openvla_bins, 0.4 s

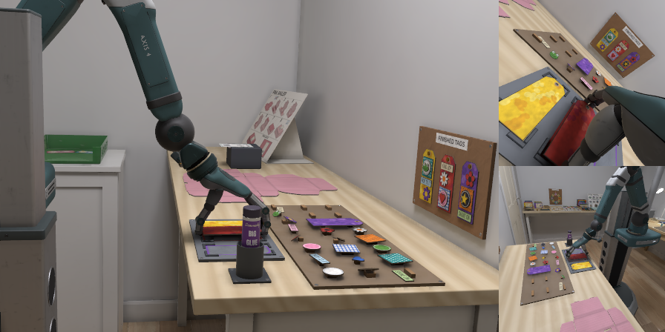R -36 132 1155, -1 98 18, 98 -2 17, 96, tips 16 -20 118, 21 114 119, 4 114 122. Base. Camera 343, 4 -98 -17

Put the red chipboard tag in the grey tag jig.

128 132 129 129 128 128 255 127 127 127 128 129 127 128 129 128 128 128 128
